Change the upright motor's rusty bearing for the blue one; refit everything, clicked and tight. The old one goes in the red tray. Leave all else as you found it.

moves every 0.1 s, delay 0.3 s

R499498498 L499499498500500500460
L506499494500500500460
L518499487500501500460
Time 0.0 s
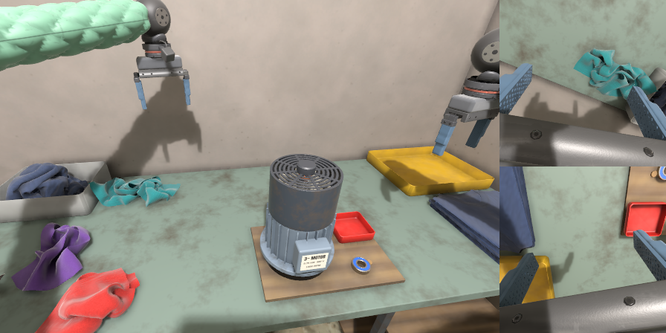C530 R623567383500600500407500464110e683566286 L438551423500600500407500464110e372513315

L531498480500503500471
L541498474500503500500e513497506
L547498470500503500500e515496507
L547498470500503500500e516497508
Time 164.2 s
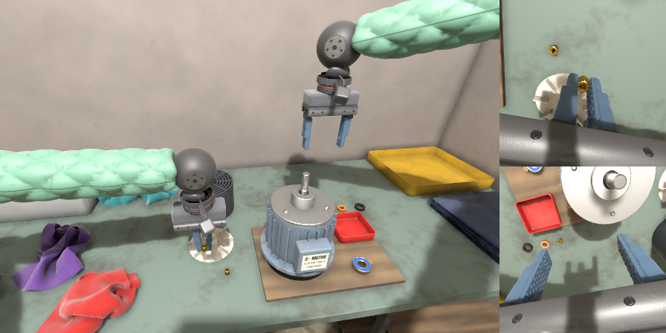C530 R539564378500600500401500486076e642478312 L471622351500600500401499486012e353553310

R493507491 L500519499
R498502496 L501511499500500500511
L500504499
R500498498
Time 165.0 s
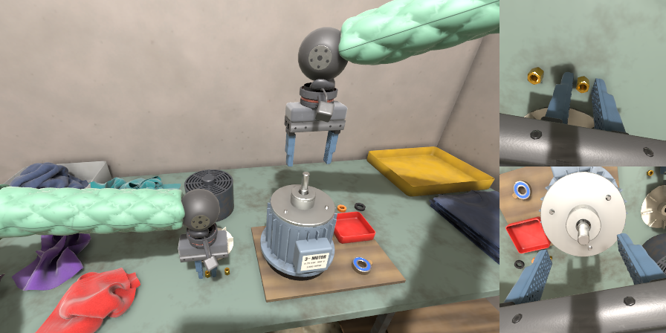C530 R531567367500600500401500486076e638474312 L471641351500600500401500486023e354562311

L500479499
L500482499
L499488499e502494501
L499495499
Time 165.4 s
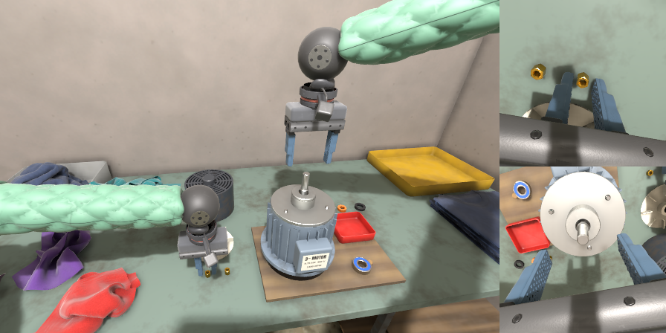C530 R531567367500600500401500486076e639474312 L471636351500600500401500486023e353559310

hold
hold
hold
hold
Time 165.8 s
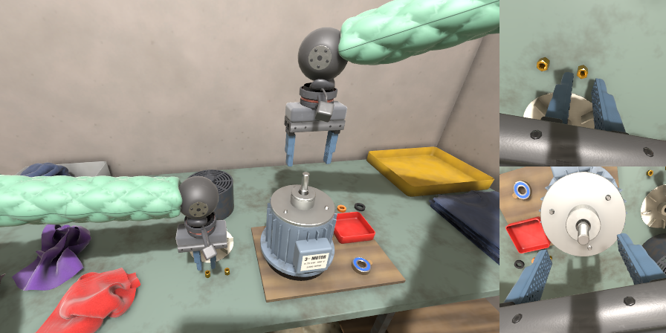C530 R530567367500600500401500486076e638474312 L471633351500600500401500486023e353557310

R499499499 L500499499
hold
R499499499
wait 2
R499508498
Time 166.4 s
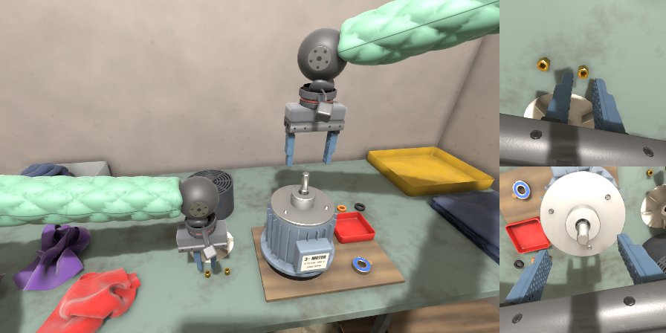C530 R530567367500600500401500486076e638474313 L471633351500600500401500486023e353557310

R499519498
R500531498
R500537499
R499538499
R499533498
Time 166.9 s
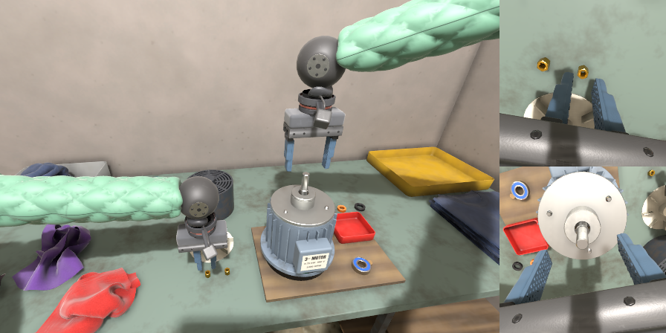C530 R530573367500600500401500486076e637475316 L471633351500600500401500486023e353557311

R499523498
R500515498
R500507498
hold
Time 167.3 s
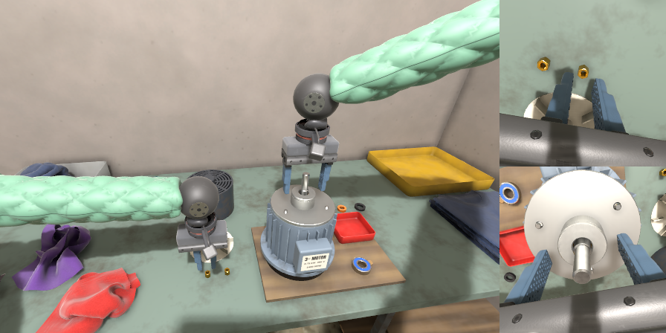C530 R530589367500600500401500486076e634477322 L471633351500600500401500486023e353557310

hold
R499498499500500500460
R499498499500500500460
R500498498500500500460
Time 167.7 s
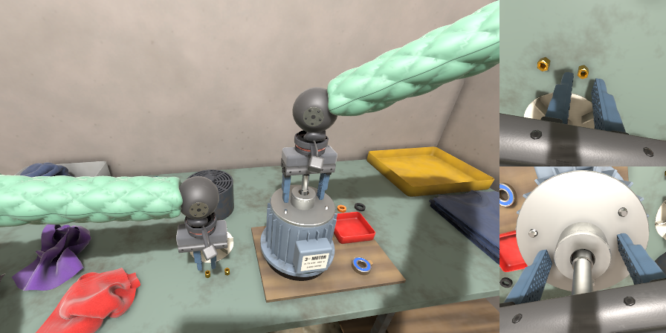C530 R530592367500600500401500486076e634478323 L471633351500600500401500486023e353557310

R500498498500500500460
R500499498500500500490
R499499498500500500490
R499499498500500500490
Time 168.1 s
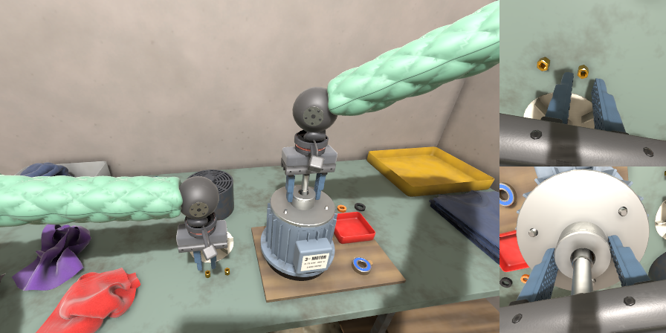C530 R530592367500600500401500486058e634478323 L471633351500600500401500486023e353557310

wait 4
R500489498 L499485499
R500477498 L499471499
R499463498 L500457498
R499454498 L500449498e500473498
R499450499 L500443499e501470498
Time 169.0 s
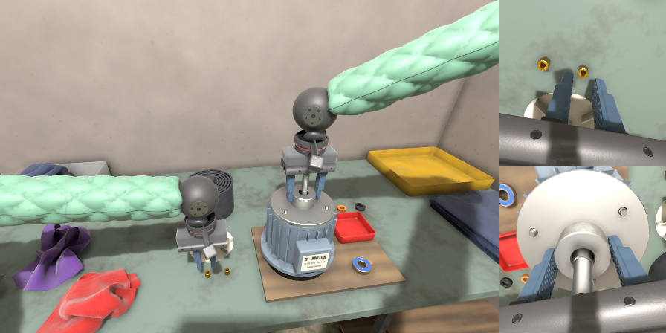C530 R531589367500600499401500486058e635477320 L471629351500600500401500486023e353554309

R500452500 L501443499e502471498
R501461503 L503445500e506472500
R504471509 L506446501
R512481522 L511446503
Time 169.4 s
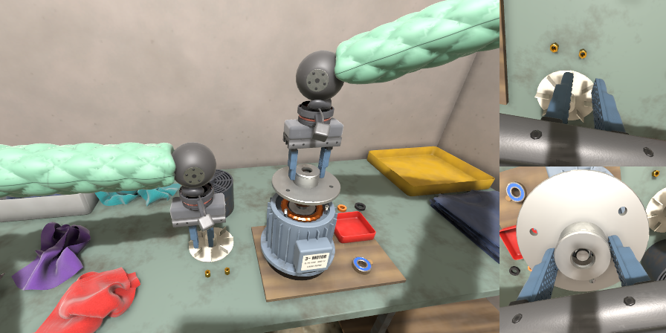C530 R530571367500600500401500486058e638474313 L471608351500600500401500486023e353541308

R521488535 L517447503
R526495542 L524452505
R527499544 L531457507500500500527e531477516
R527500546 L539464509e538479520
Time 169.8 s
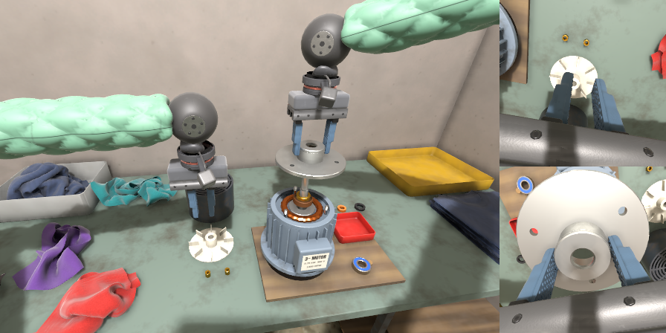C530 R534561374500600499401500486058e641476312 L475585352500600500401500486023e358529310

R527500544 L544474510e544485523
R527500545 L549482512e548491525
R526500544 L550490512e550496525
R526502545 L551494512e551498524
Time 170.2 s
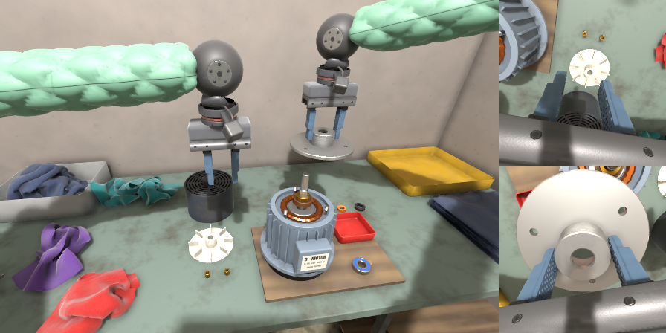C530 R546562394500600499401499486058e643481316 L489568356500600500401500486050e372519317

R526504545 L551496513e552499522
R526509544 L551497512
R525514542 L547500511
R523520539 L534504508
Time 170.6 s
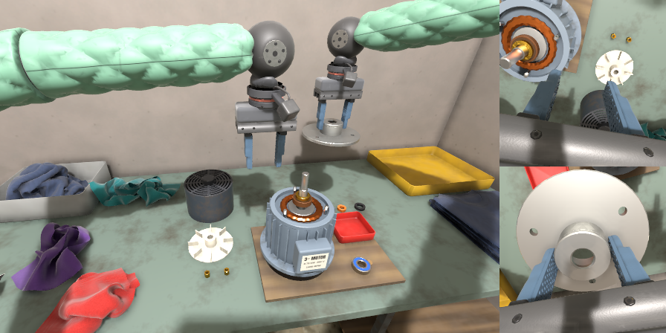C530 R557563413500600499401499486058e641486321 L511564362500600500401499486050e393516326

R521525537 L520509504
R518533533 L508506501
R515539528
R512544521 L499498498
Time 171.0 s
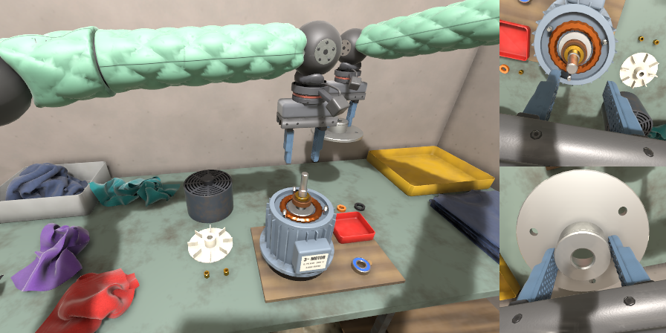C530 R568572431499600499401499486058e638491329 L528566366499600500401499486050e407517330

R509546515
R506549509
R503552504
R500552501
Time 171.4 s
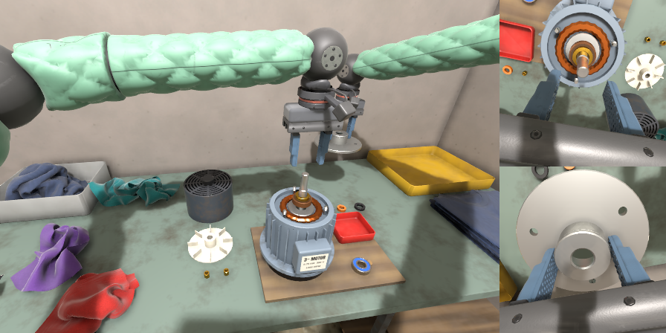C530 R575590443500600499401500486058e636499337 L529567367500600500401500486050e408517331

R499552499
R498551498
R499550498
R499540498
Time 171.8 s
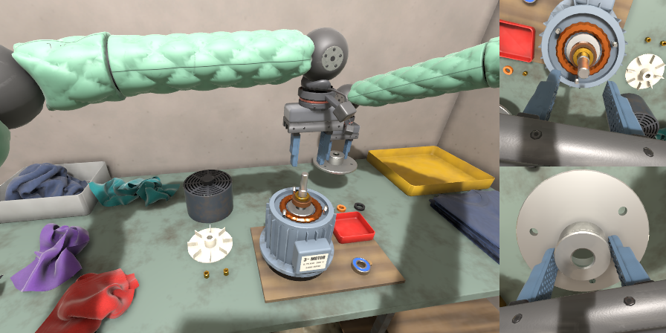C530 R576613445500600499401500486058e634507344 L529567367500600500401500486050e408517331

R499528497
R499516497
R499510498501500500518
R499503498
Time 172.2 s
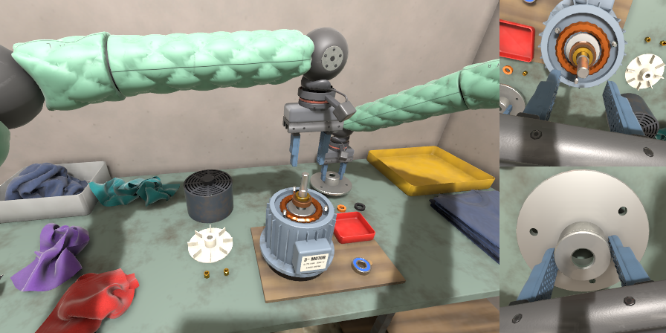C530 R576633445500600499401500486058e631514349 L530567366500600500401500486050e408517330

hold
hold
R500497499
R500487499
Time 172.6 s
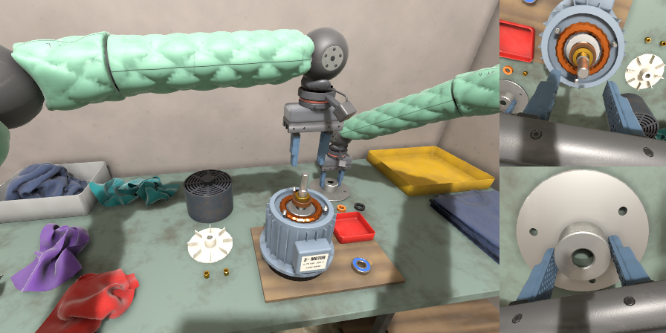C530 R576637445500600500401500486070e631515350 L530567366500600500401500486050e408517331

R499476499
R499472498e495494501
R499474498
R500484498
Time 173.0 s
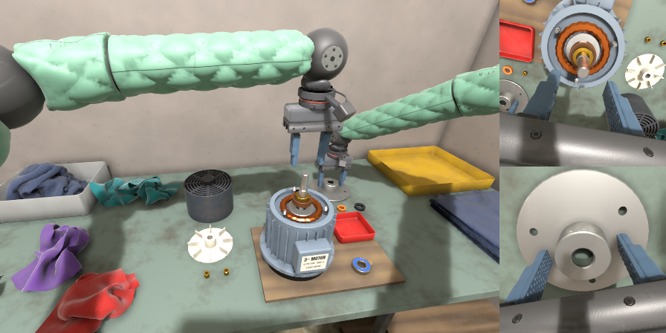C530 R576635445500600500401500486076e632514349 L530567367500600500401500486050e408517330

R500493499
hold
hold
L500512498
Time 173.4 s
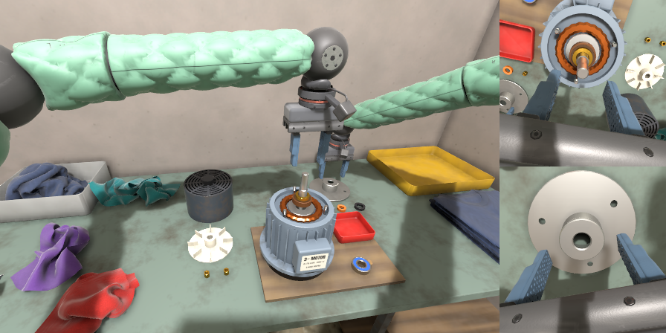C530 R576626445500600500401500486076e632510347 L530567367500600500401500486050e408517331

L500526498e503516506
L499540498e502522507
L499545499
L499538499
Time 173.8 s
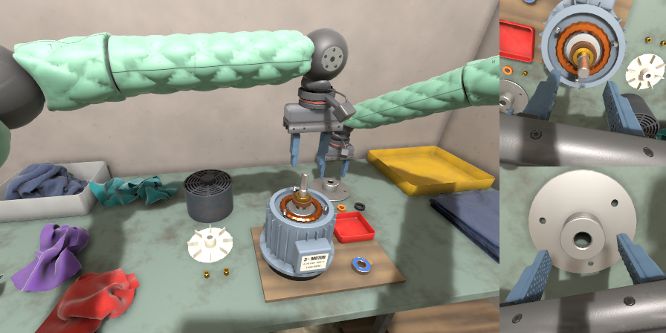C530 R576627445500600500401500486076e632510347 L530571367500600500401500486050e408520332

L500524498
L499511498
hold
hold
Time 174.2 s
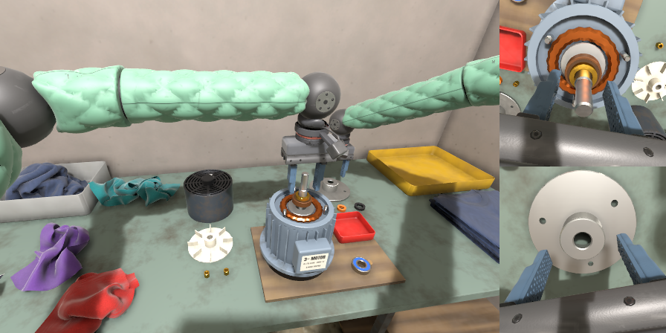C530 R576627445500600500401500486076e632510347 L530588367500600500401500486050e408528333

L500498498500500500460
L500498499500500500460
L500498499500500500460
L499498499500500500465
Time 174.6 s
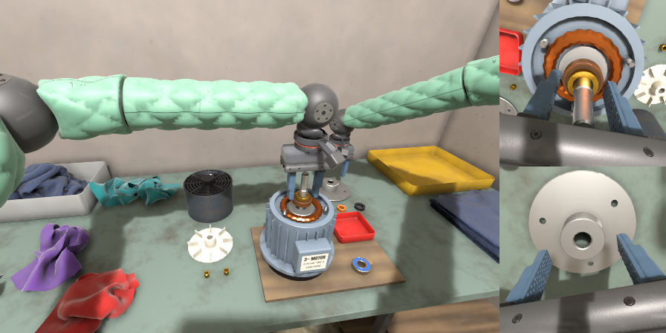C530 R576627445500600500401500486076e632510347 L530590367500600500401500486050e408528334

hold
hold
hold
hold
R499485498 L500488498
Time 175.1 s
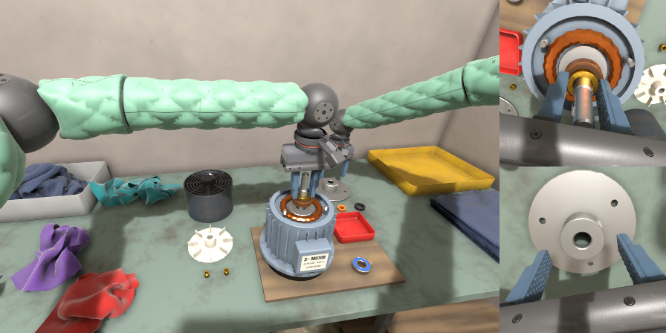C530 R576627445500600500401500486076e632510347 L530590367500600500401500486033e408528334

R499471498 L500476498
R500457498 L500463498e505484497
R500450497 L500456498
R498444496 L498455498
R496444494 L494463499
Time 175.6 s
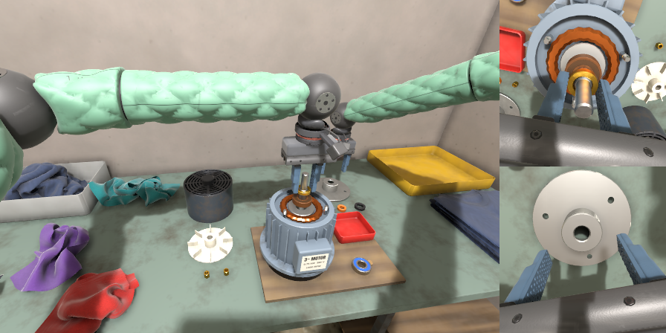C530 R576617445500600500401500486076e634507344 L530582366500600500401500486033e408524332

R493446489 L481474501
R490449483 L466483502
R486453476 L452492502e463504490
R483456471 L446499501e459507488
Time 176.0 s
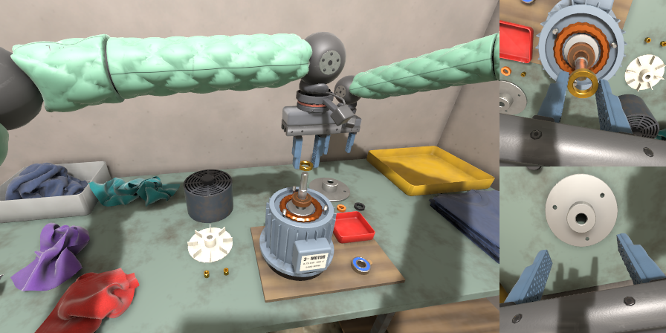C530 R574595443500600501401500486076e636500338 L526567367500600500401500486033e405517330

R480462466e499484489 L444502502e458510487
R479468462499500500486 L446503502e459512486
R477474459 L445503503e459512484
R476479458 L445504503e461513483
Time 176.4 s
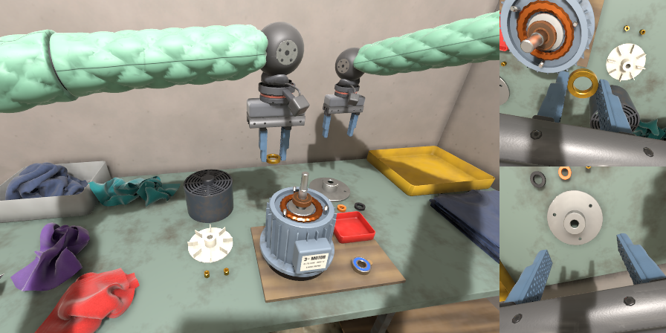C530 R568577432500600501401500486076e639492329 L505566368500600500401500486033e387518324

R475483456 L446503502e463512482
R474486455 L449503502e466512482
R473489453 L460502501e475510486
R473492454 L476502500e487508493
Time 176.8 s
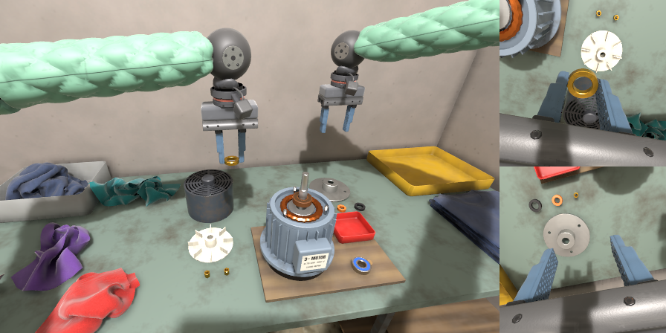C530 R558568415500600500401500486062e642487322 L482568370500600500401500486033e369522315

R473494452 L489501500
R474496454
R473496453
R472496453
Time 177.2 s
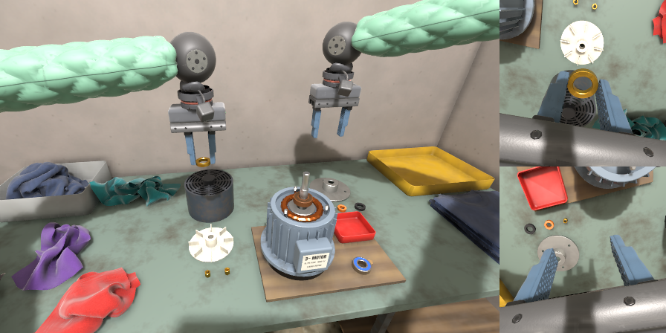C530 R549564398500600500401500486062e643483317 L471569371500600500401500486033e361524310

R472498453
R474501457
R481505468
R488509480
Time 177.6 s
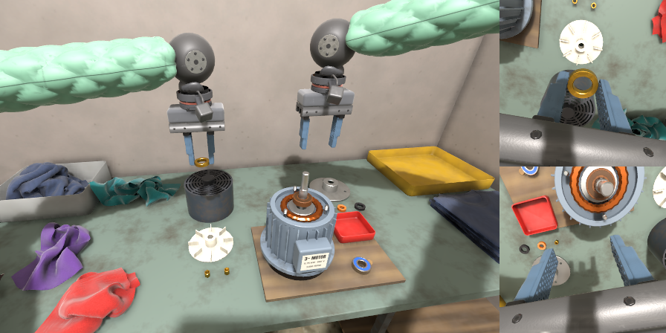C530 R536564376500600500401500486062e641476312 L470569371500600500401500486033e360524310

R495507491
hold
hold
hold
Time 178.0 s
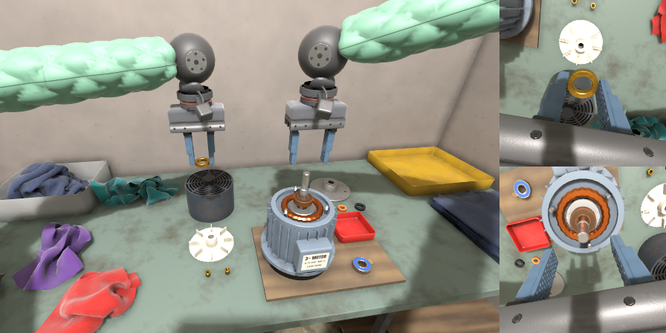C530 R530567367500600500401500486062e639474313 L471569372500600500401500486033e361524311

hold
hold
hold
L499499498
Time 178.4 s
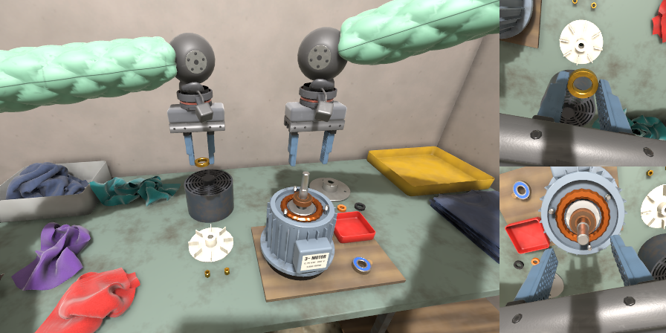C530 R530567367500600500401500486062e638474312 L471569371500600500401500486033e361524310

hold
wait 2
R499508498
R499519498
R499531499
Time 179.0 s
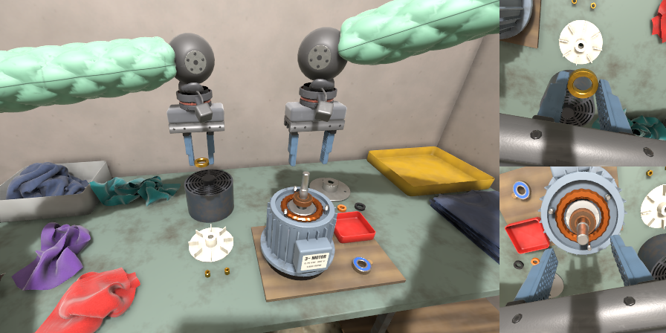C530 R530567367500600500401500486062e638474312 L470569371500600500401500486033e360524310

R499538499
R500541498
R500537498
R500526498
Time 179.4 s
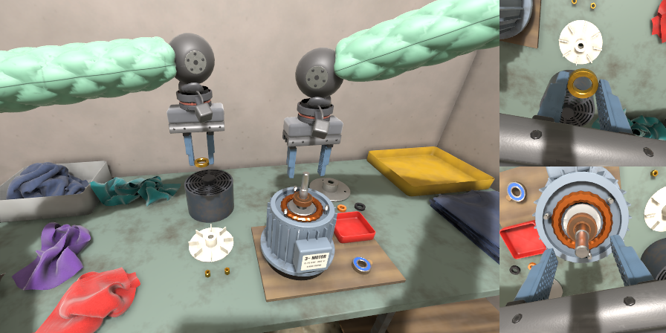C530 R530579367500600499401500486062e636476318 L470569371500600500401500486033e361524310

R499516498
R499506498
R500501498
hold
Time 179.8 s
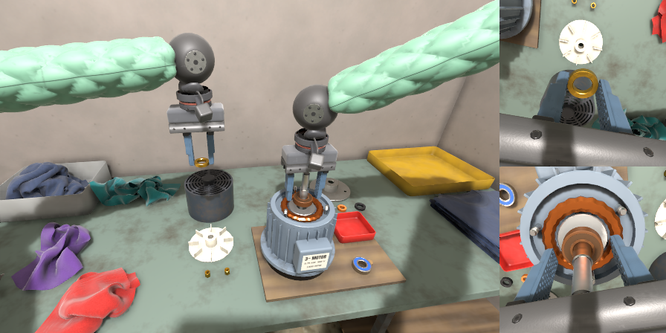C530 R530592367500600499401500486062e634478323 L470569371500600500401500486033e360524310

R500498499501500500460
R499498499501500500460
R499498499500500500460
R499498499500500500460
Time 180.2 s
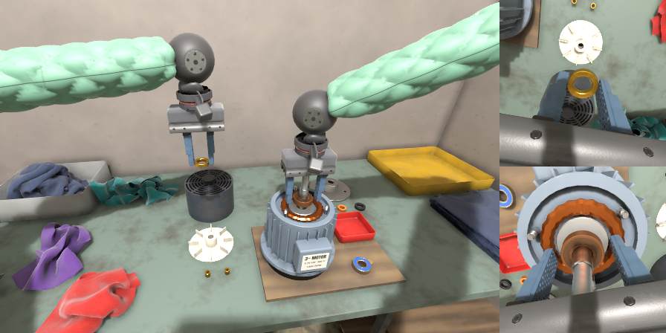C530 R530593367500600500401500486062e634478323 L470569371500600500401500486033e360524310

R499498499500500500490
R499498499500500500490
R499498499500500500490
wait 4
R499494499
R499489498
R499484498
R499478498
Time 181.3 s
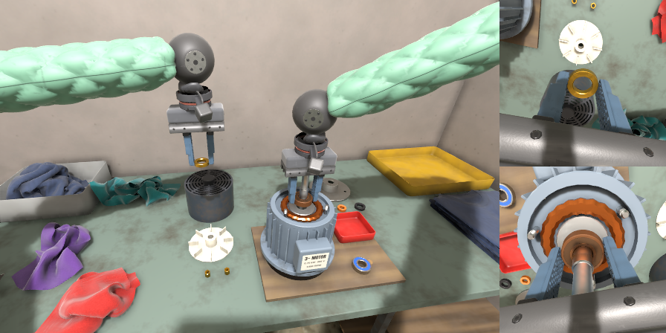C530 R530593367500600500401500486046e633478323 L470569371500600500401500486033e360524310

R499472498
R499468498
R499463498
R499449499
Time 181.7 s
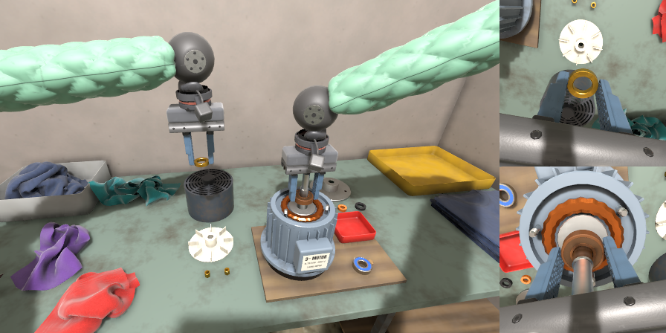C530 R530590366500600499401500486046e634478321 L470569371500600500401500486033e360523309

R499447499
R502459499
R512473505499502499500
R524482512500504499500
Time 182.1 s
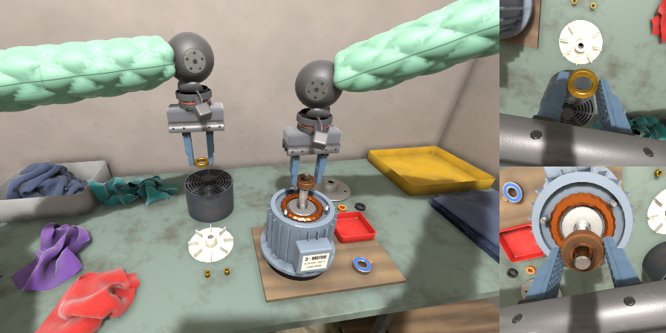C530 R530573367499600500401500486046e638474313 L470569371500600500401500486033e360524310

R537492516500506500500
R546498519500507500500
R550502520500508500500
R550504521500509499500
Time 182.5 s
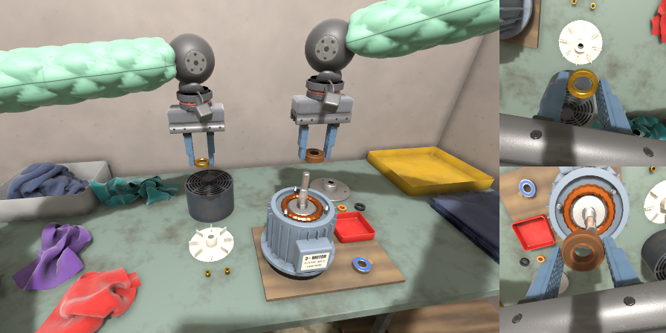C530 R537563371500600500401500490046e646478308 L471569371500600500401500486033e361524310

R548511520501508499500
R544519519501507499500
R536532515500506499500
R527542512500505499500 L499498499
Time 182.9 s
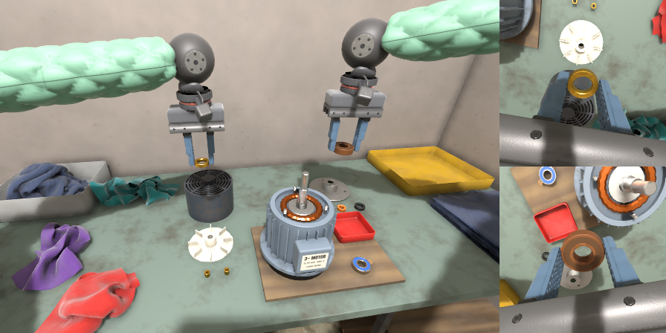C530 R558564380499600499400499502046e658491302 L470569371500600500401500486033e360524310

R520550508500504499500
R514552504
R508553501501501499500e500522520
R504553500501501500500e497520522
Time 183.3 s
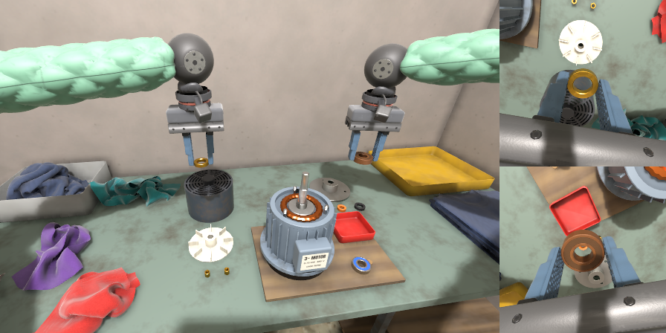C530 R572580387499600499400499510046e664502302 L470569371500600500401500486033e360524310

R502552500e496520523
R501550499e495520523
R501541498e494517521
R501528498e493512518
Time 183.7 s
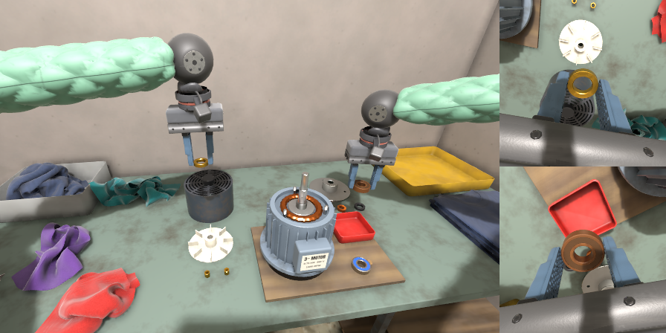C530 R575604388500600500401500512046e665511308 L470569371500600500401500486033e360524310

R500513498e494507513
Re495504511
hold
hold
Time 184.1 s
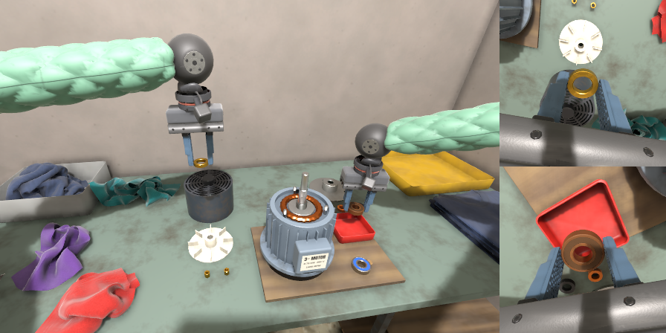C530 R576620388500600499401500512046e665515312 L470569371500600500401500486033e360524310

R503505494
R505514490
R505521490
R503522493
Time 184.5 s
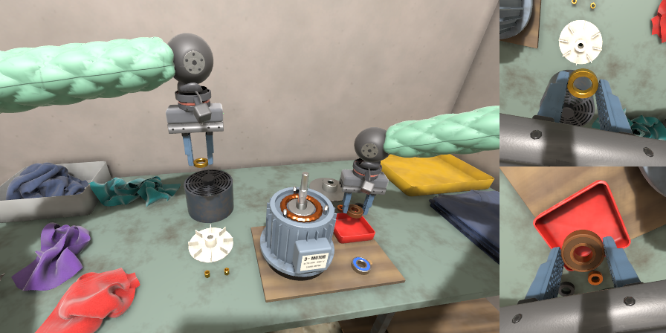C530 R575621388500600500401500512046e665516312 L470569371500600500401500486033e360524310

R501519496e495507513
R500514498
R499509499
R500515498500500500510
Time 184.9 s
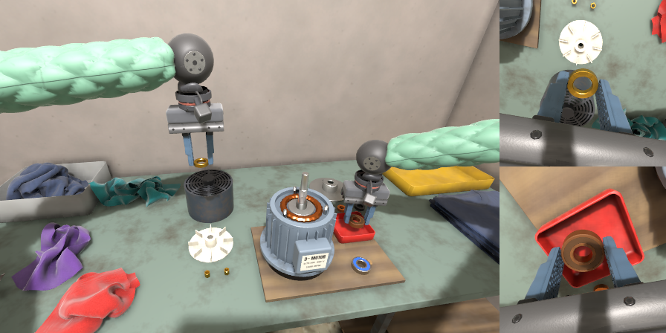C530 R577630385500600500401500512046e666520314 L470569371500600500401500486033e360524310

R501512498500500500507
hold
hold
hold
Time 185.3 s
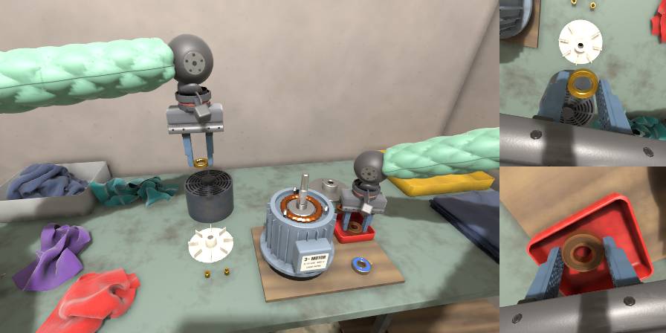C530 R577637385500600499401500512054e665523316 L470569371500600500401500486033e360524310

hold
hold
hold
hold
